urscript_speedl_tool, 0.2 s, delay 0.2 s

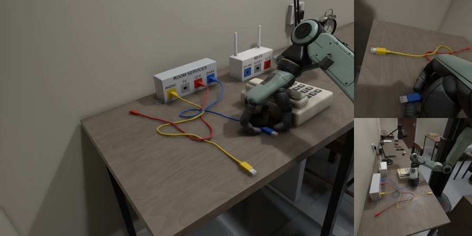R 191 415 570, 2 95 -30, -100 1 -3, 16, tips 23 31 128, 23 81 130, 8 52 89, -13 48 80. Base. Camera 1172, -6 51 86, 99 11 0

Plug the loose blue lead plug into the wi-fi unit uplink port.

speedl(in_tool([0.000, 0.000, 0.000, 0.00, 0.00, 0.00]), a=5)
rq_move(235)
set_thumb([0.000, 0.020, 0.000])
set_index([0.000, -0.015, 0.000])
set_middle([0.000, 0.000, 0.000])
set_ring([0.000, 0.000, 0.000])
set_base([0.000, 0.000, 0.00])
